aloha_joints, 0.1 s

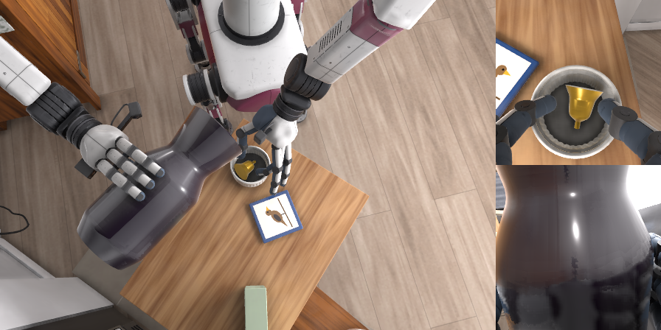R joints 74 77 71 106 -112 36 5, 570 -298 258, 78 62 0, 2 -3 100, 116, tips 0 -70 145, 23 63 148, 0 63 147, -23 63 147. L joints 103 -12 26 94 -11 27 54, 510 -117 59, 37 -56 -74, -83 -55 0, 38, tips 0 27 145, 23 -82 144, 0 -28 147, -23 -82 144. Torso joints 204. Camera 742 -173 925, -25 5 -97, 24 97 -1
[1.797, -0.218, 0.461, 1.636, -0.195, 0.474, 0.943, 0.30, 0.000, 0.027, 0.145, 0.023, -0.082, 0.144, 0.000, -0.028, 0.147, -0.023, -0.082, 0.144, 1.298, 1.341, 1.232, 1.858, -1.958, 0.635, 0.080, 0.92, 0.000, -0.070, 0.145, 0.023, 0.063, 0.148, 0.000, 0.063, 0.147, -0.023, 0.063, 0.147, 0.204]

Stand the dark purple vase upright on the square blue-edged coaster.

[1.868, -0.187, 0.472, 1.743, -0.188, 0.505, 0.939, 0.36, 0.000, 0.034, 0.145, 0.023, -0.096, 0.134, 0.000, -0.033, 0.147, -0.023, -0.096, 0.134, 1.299, 1.344, 1.233, 1.862, -1.957, 0.633, 0.077, 0.80, 0.000, -0.039, 0.150, 0.023, 0.052, 0.150, 0.000, 0.051, 0.149, -0.023, 0.051, 0.149, 0.204]
